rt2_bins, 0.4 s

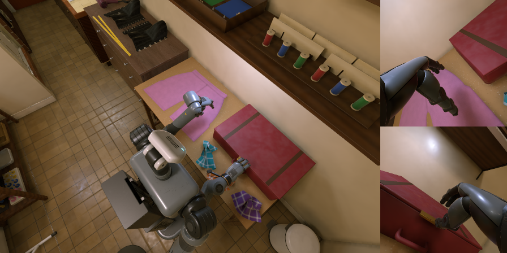R 439 -146 177, 71 -2 -70, 70 -2 71, 41, tips 17 18 123, 26 75 125, 6 77 124, -15 77 121. L 497 243 220, -1 0 -100, -100 0 1, 96, tips 17 13 122, 29 -106 123, 6 -107 125, -18 -107 121. Base. Camera 18 -205 1218, 29 37 -88, 79 -62 0

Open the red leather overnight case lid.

0 123 133 108 127 91 129 139 128 127 128 128 130 128 128 128 129 128 128 128 128 128 128 128 128 128 0 128 128 128 128 128 128 128 128 128 128 128 128 128 128 128
